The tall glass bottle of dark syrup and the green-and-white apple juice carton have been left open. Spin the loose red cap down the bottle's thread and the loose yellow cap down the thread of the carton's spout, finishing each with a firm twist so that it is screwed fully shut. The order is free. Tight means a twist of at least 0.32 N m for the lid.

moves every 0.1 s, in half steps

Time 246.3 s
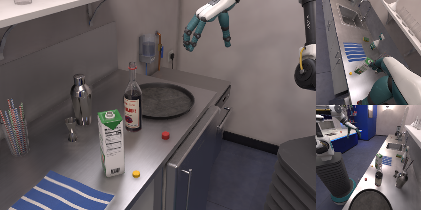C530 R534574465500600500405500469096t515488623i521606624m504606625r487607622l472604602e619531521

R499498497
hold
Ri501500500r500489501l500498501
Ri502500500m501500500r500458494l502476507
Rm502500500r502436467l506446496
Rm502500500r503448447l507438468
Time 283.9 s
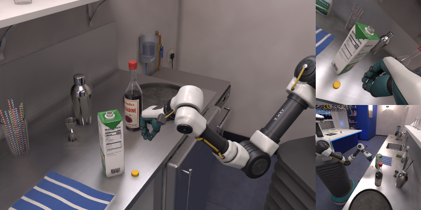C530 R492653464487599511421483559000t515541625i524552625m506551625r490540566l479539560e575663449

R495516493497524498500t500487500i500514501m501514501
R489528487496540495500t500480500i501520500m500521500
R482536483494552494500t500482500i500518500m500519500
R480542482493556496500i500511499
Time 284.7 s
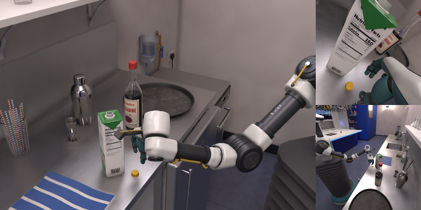C530 R484670458499600505472495596041t515519625i524575625m506575626r490540566l479539560e565653446

R475568491491530500500
R485558494493518501500
R495542497
R502526497
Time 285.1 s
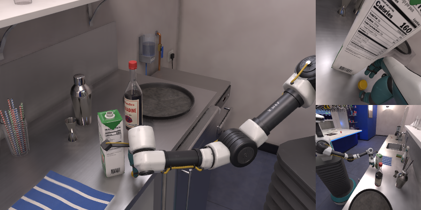C530 R480682457500600500486500599041t515519625i524575625m506575626r490540566l479539560e561650447

R504518498
R502508497
hold
hold
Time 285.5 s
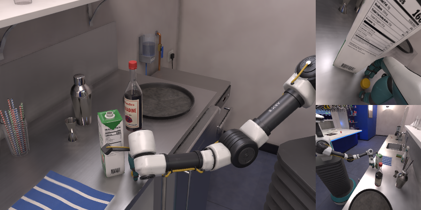C530 R480685457500600500486500599041t515519625i524575625m506575626r490540566l479539560e562650447

R503498499t500507500i500496500m500494500
hold
Ri500496500
R502500501t500505500i500496501m500494500
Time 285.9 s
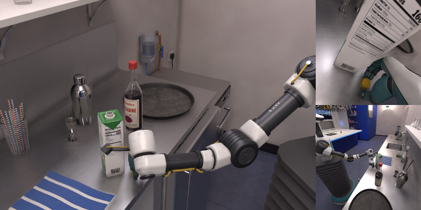C530 R480685457500600500486500599031t515524625i524571625m506569626r490540566l479539560e562650447

Rt500505500i500496501m500494500
Rt500506500i500495500m500494500
Rt500507499i500493499m500494499
R503500499t500502499i500492499m500499499
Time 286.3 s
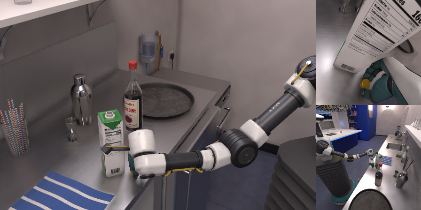C530 R480685457500600500486500599023t515526625i524564625m506564626r490540566l479539560e562650447

hold
Rt500503499i499500500m500499499
Rt501510498i499498499m500495499r500500499l500500499
Rt502517496i499495498m500492498r500500497l500500497
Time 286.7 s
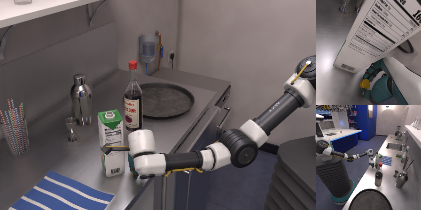C530 R480685457500600500486500599021t515527624i524563625m506563625r490540566l479539559e562650447

Rt502520495i499492498m500491497
Rr500500497
Rr500500497l501501498
Rl501501498
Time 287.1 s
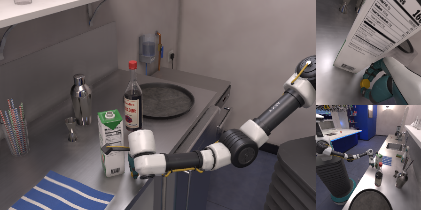C530 R480685457500600500486500599020t515528624i524562625m507563625r490540562l479540556e562650447

Rr500500497l501501498
Rr500501497l500500498
hold
Rr500501497l500500498
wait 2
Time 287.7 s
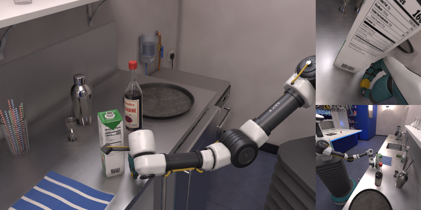C530 R480685457500600500486500599020t515528624i524562625m507563625r490541557l479541553e562650447

R503492499r500501499l500501498
R504478500
R510456503502490501500
R523426508506472501500i498492497r500501499
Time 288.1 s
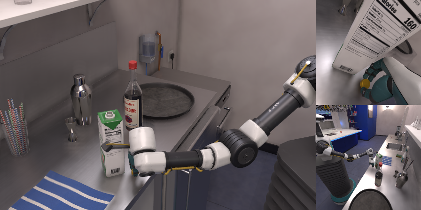C530 R480683457500600500485500599019t515528624i524562625m507563625r490542556l478541551e562651447

R536412514511456504500
R543416518513446505500
R542424519515442506500
R537426519515438506500
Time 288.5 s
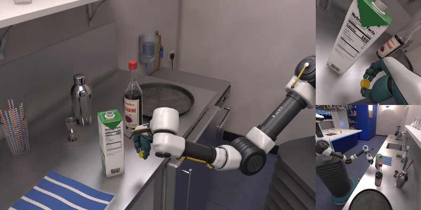C530 R488665461495600507451491586019t515528624i524562625m507563625r490542556l478542551e571659447

R532424516514438508500
R523422513509438508500
R514418508508438507500
R507414504506438506500
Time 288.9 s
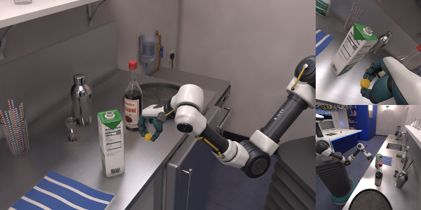C530 R492650464485598510419482556020t515528624i524562625m507563625r490542556l478542551e574663450

R502412501504438505500
R499408502501436505500
R496410500500436504500
R490416501501436503500
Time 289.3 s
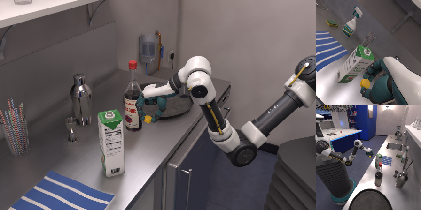C530 R491632464478598504404478515020t515528624i524562625m507563625r490542556l478542551e565658460

R482426499500436500500
R470444499500436496500
R460458498500438491500
R449474496501440489500
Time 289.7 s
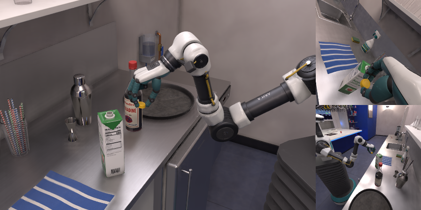C530 R485621464481598496406481471020t515528624i524562625m507563625r490542556l478542551e554647479

R439484493502440488500
R435492493503440486500
R434494495505442487500t500517495i499493498r499501500
R440496496508450491500
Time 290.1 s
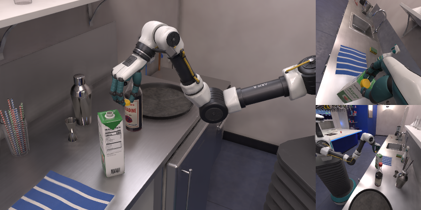C530 R472619463493600494425491434020t515528624i524562625m507563625r490543556l478542551e545631483

R450498495508456493500
R457502494508460493500
R462510494507464495500
R472518496506474497500
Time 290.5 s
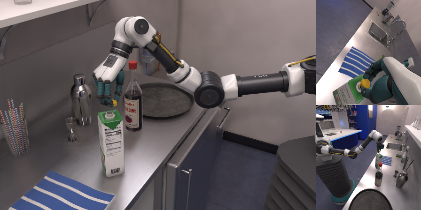C530 R463619462499600498445498416020t514528624i524562625m507563625r490543556l478542551e540613477

R489522496504486498500
R499520497
hold
hold
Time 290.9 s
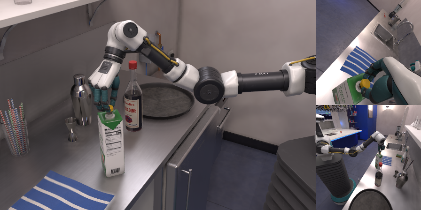C530 R460624462501600500453500412020t514528624i524562625m507563625r490543556l478542551e539611476

hold
R505502499
R506508501
R506510501
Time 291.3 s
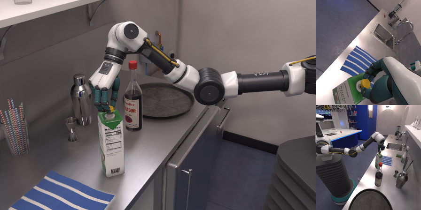C530 R461625462500600500453500412020t514528624i524562625m507563625r490543556l478542551e539612476

R504508500
R504508498t502517495m499491496
R504506498
R504506498
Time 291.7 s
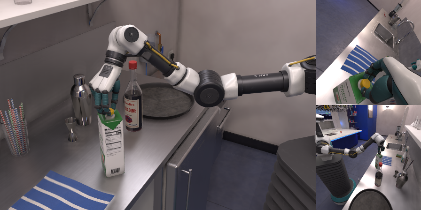C530 R461627463500600500453500412019t515528624i524562625m506563625r490543556l478542551e540614477

R504504498
hold
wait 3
R505498499
hold
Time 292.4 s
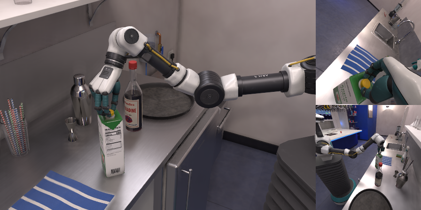C530 R461628463500600500453500412019t515528624i524562625m506563625r490543556l478542551e540615477

hold
R504498498
hold
hold
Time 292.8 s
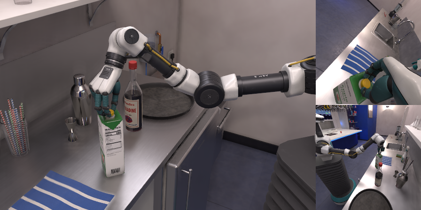C530 R461628463500600500453500412019t515528624i524562625m506563625r490543556l478542551e540615477

R504498498499536502500
R504498498500572500500
R504500498500594500500
R504498498500598500500
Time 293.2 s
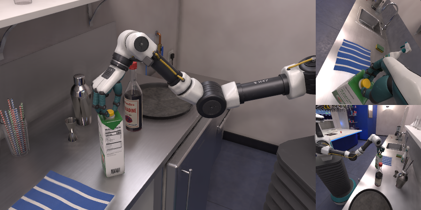C530 R461628462500600500422500437019t514528624i524562625m506563625r490543556l478542551e542625475

R504498498500600500500
R503500499500602500500
R503500499500600500500
R503498499502602501500
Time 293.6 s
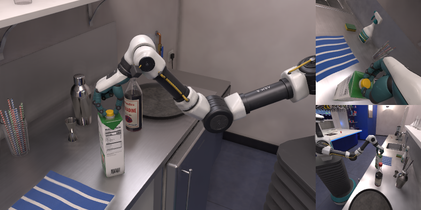C530 R461629463500600499400500502019t514529624i524562625m506563625r490543556l478542551e545631464

R503498499502602501500
R503498499501602498500
R503498499501600498500
R505498499503600499500
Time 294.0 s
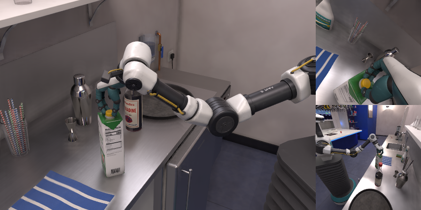C530 R461629463500600498426501567019t514529624i524562625m506563625r490543556l478542551e545625453

R505498499502570501500
R505496499502532501500
hold
hold
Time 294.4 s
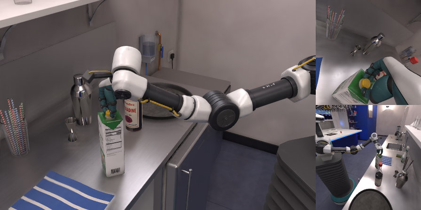C530 R461629463499600499450500586019t514529624i524562625m506563625r490543556l478542551e544618450

hold
Rt501510497i499495498m500494498
R504496498t500502500i500499500m500499500
R504494498t500498500i500502500m500502500
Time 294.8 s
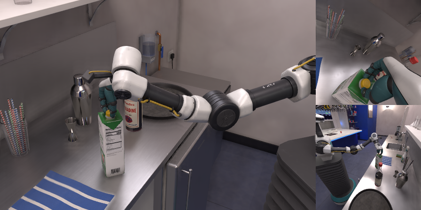C530 R461629463499600500450500586020t514528624i524563625m506564625r490543556l478542551e544618450

R503494499500494500500t500496500i500504500m500504500
R503494499500462500500t500494500i500507500m500506500r500499501l500499501
R503496499500426500500t500496500i499507500m500506500r500500503
R503496499500404500500i500504500m500504500r500498506l501498505
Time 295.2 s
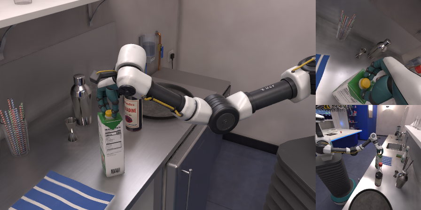C530 R461628462500600499436500577030t514523624i524568625m506569626r490543556l478541551e545624452

R503496499502398501500r500499504l501499504
R503494499501398503500r500498506
R504496498499396502500r500499505l500500502
R504494498500396500500r500499503
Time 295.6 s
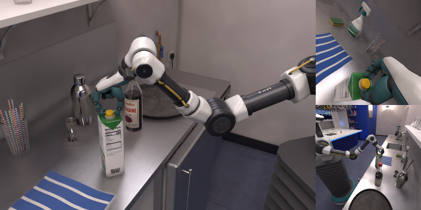C530 R461628463500600500400500506034t514522624i524571625m506571625r490540564l478540556e546631463

R504496498500398500500r500500502l500500502
R504494498499396502500
R504496498497398501500l501500502
R503496499498402499500
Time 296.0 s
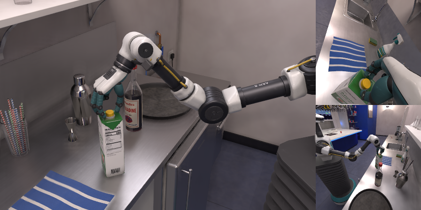C530 R461629462499600501422500438034t514522624i524571625m506571625r490540566l478539558e543626475

R503494499500412500500
R504494498499432502500l500500501
R505494496497464501500
hold
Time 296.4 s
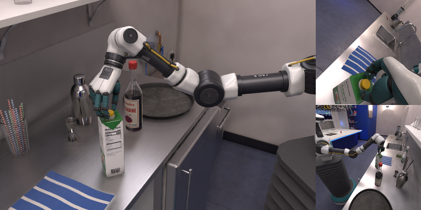C530 R461628462499600500458499409034t514522624i524571625m506571625r490540566l478539559e540613477

R504496500500500500500
hold
Rt501505500i500495500m500495500
R503496499
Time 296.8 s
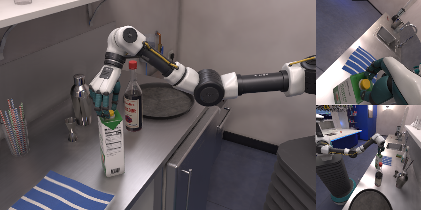C530 R461628462499600500459499409032t514523624i524570625m506571626r490540566l478539559e540613477

R502496501t501505500i500495500m500495500
R502496501503500499500t500505500i500495500m500495500
Rt500499500i500495500m500495500
Ri499500500m500494500
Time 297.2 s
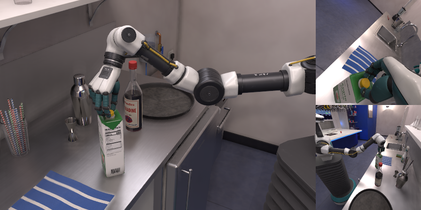C530 R461628463500600501459501409022t515527625i525565626m506564626r490540566l478539559e539612477

Rt500505499i499498499m500498499
Rt501514497i499496499m500497498r500500498l501500498
R504496500500506500500t501515496i499494498m500495497r500500497
R504496500500530500500t500512497i499493498l501500497
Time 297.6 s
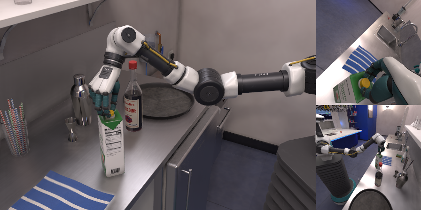C530 R461628463500600501457501410020t515529624i524565626m506564625r490540564l479539558e539613477

R503498499500558500500i499492498m500493497r500500497
R504498498499576502500r500500497l501500498
R504498498499588502500t502513497i499492498m500492497l500500498
R503498499500598500500t503515496i498492498r500500497l500500498
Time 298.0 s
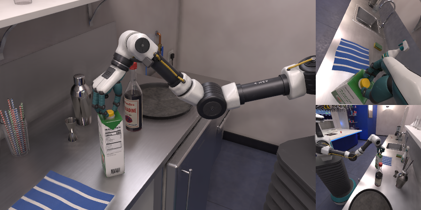C530 R461628463500600500425500434020t514529624i524564625m506563625r490540562l479539556e543626475

R503498499500604500500t503517495i498491497m500491496l500500498
R503498499502604501500r500501497l500501498
R503498499502602501500m499492497r500501497l500501498
R503498499501604498500t503517495
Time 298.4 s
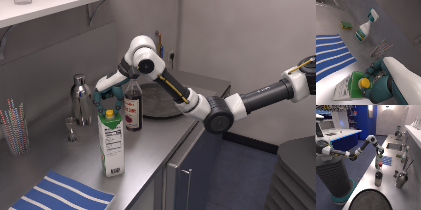C530 R461629463500600500400500509019t514529624i524563625m506563625r490541558l478540553e546631463

R503498499501604498500
R503498499503602499500m500492497r500501499l500501499
R503496499503602499500
R505496499502588501500
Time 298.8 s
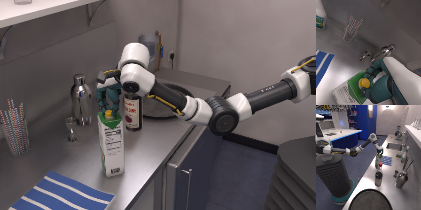C530 R461629463500600500432501573019t515529624i524563625m506563625r490542557l478541551e545623452

R504496500502550501500r500501499
R504496500502518501500t503516496m500493498
Rt503512497i499493498m500495498r499501499
hold
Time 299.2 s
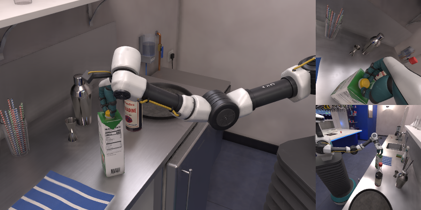C530 R461629463500600500450499587020t515528624i524563625m506563625r490542556l478542551e544618450

Rt502511497i499494498r500501500
Rt500505499i499498499m500498499
Rt499500500i500501500m500501500r501500500
R503494499t500498500i500503500m500503500
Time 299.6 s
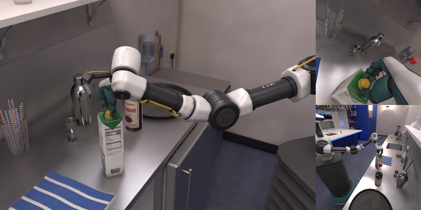C530 R461629463500600501450500587022t515527625i524564625m506563625r490543556l478542551e544618450

R503490499t500496500i500505500m500505500
R503474499500494500500t500491500i500510500m500511500r500498503l501498502
R504458498502486501500t500491499i500508500m500509500r500497504l501497503
R504454498504464505500t500495500r499498506l500498505
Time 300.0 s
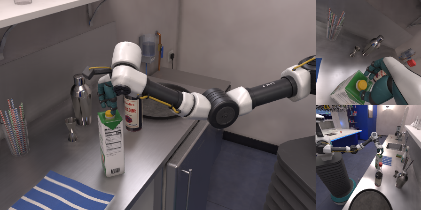C530 R461625463500600501446499584039t515519625i524573625m506573625r491541558l479540553e544616450

R505464496506442506500t500499500
R505474499508428507500t500502500l500500502
R505480499507424508500r500500502l501500502
R505484499505424507500r500500502
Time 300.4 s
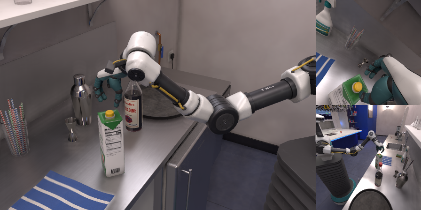C530 R461619463494600504415493552041t515519624i524574625m506574625r490540563l478539557e545624453

R505484499504424509500r500500502
R504484498502434508500r500500502l500500502
R504486498502446508500r500500502
R504490498500468504500
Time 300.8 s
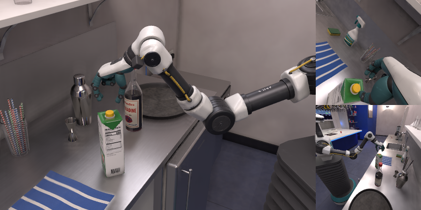C530 R461617463487599502401487507040t515519624i524574625m506574625r490540565l479539559e545630461

hold
hold
R504496498500500500500
hold
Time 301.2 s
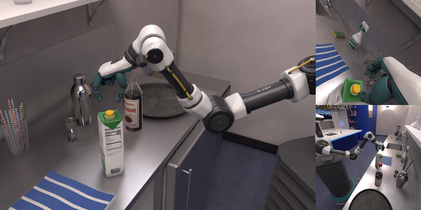C530 R461616463486599501401486501040t515519624i524574625m506574625r490540566l478539559e545630463

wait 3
R503496499
hold
R503496499
R503496499
hold
hold
Rt502501500i500502500
Rt523513499i500512501m500509502r500499504l500500501
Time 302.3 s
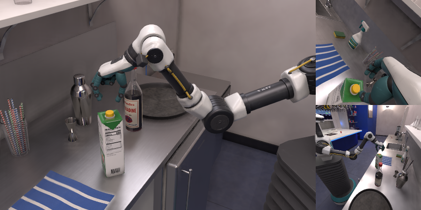C530 R461616463486599501401486501040t515519624i524575625m506574625r490540566l478539559e545630463

Rt546533489i502543492m500526503r499505528l500500512
Rt550553472i502559479m499560491r495541553l495515536
Rt528563458i502552472m498562482r493594535l485556541
Rt496557458i500526482m498543480r494598503l480579516
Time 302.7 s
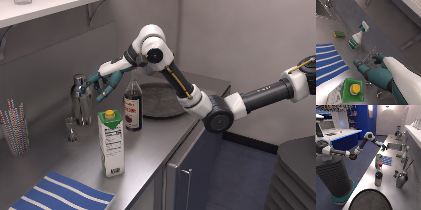C530 R461616463486599501401486501043t572579592i527637604m505638616r484603621l469570604e545630463

Ri500508492m499518487r497565479l485568490
Rt489515488i500504495m500510491l495531485
Rt495505496m500507493r500507494l501508493
R500504496499492506500t498502499m500505495l500504496
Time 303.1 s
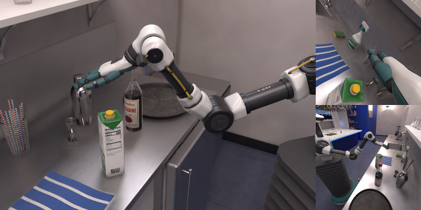C530 R461616463486599500401486501029t557604573i527643597m504652604r482645598l460619589e545630463

R496524486498474520500l500504496
R492544477496456532500t499500502r500500499
R491556472491444541500t501499501
R489562471484438544500t499500501
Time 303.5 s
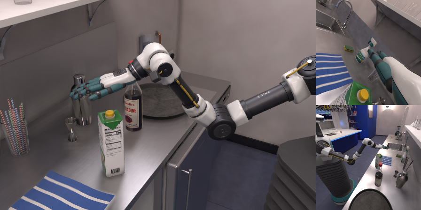C530 R458626458466593488411464472030t557604574i527643597m504654602r483645597l460623585e551643472

R487570470478436543500t497501500
R488572472475444536500t501500500l500500499
R492566482479462525500t501499500r500500501
R495558488488478514500t501500500l500499500
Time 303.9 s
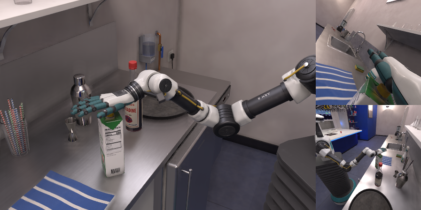C530 R455640453455581463435441452030t558603574i527643597m504654602r483646597l460623585e560653490

R499544493494490506500t497501500l500500501
R501532498t494502500
R500524500t497501500r500500499
R498522499t501500500l500500499
